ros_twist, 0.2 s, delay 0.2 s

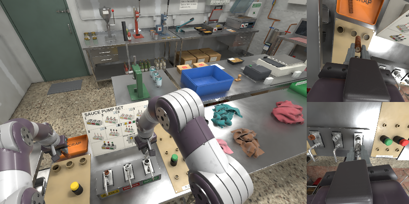R 418 -98 1043, 7 1 -100, 24 -97 1, 20. L 547 320 1014, 21 5 -98, 11 -99 -2, 20. Base. Camera 24 -22 1701, 73 -21 -65, -28 -96 0

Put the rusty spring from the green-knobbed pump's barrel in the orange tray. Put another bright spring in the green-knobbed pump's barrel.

right_twist: {linear: {x: 0.000, y: 0.000, z: 0.000}, angular: {x: 0.00, y: 0.00, z: 0.00}}
right_gripper: {position: 0.010}
left_twist: {linear: {x: 0.221, y: 0.066, z: -0.058}, angular: {x: 0.03, y: -0.64, z: 0.21}}
left_gripper: {position: 0.011}
cmd_vel: {linear: {x: 0.000, y: 0.000}, angular: {z: 0.00}}
